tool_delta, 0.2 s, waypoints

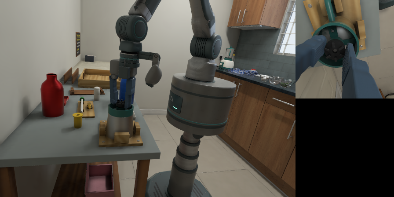R -51 218 587, 1 100 1, 96 -1 -28, 34. Base. Camera 1171, 4 31 95, 99 -12 0

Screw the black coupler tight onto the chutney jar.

R492498500500499556495 B500500500
